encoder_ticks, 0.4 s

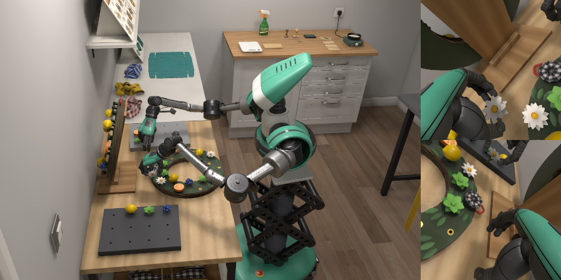R joints 71 26 -35 66 73 -85 -50, 639 -157 101, 10 -3 -99, 31 95 0, 62, tips 15 8 124, 24 85 125, 6 85 125, -10 40 66, -21 39 59. L joints 82 35 -64 88 57 -73 30, 627 97 120, 1 0 -100, -94 33 -1, 41, tips 15 -17 124, 24 -73 126, 6 -73 125, -10 -42 56, -22 -42 51. Torso joints 230. Base. Camera 583 1560 1271, -12 -82 -56, -99 13 2
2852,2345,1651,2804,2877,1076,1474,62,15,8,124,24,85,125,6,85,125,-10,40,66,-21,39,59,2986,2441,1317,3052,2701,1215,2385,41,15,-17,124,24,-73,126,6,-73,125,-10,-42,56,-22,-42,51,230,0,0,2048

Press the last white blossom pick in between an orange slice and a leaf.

2907,2359,1673,2634,2837,1118,1506,62,15,8,124,24,85,125,6,86,125,-10,41,66,-21,39,59,2986,2348,1288,3090,2670,1195,2441,26,16,-28,122,23,-67,124,6,-67,123,-10,-42,57,-21,-41,52,230,0,0,2048
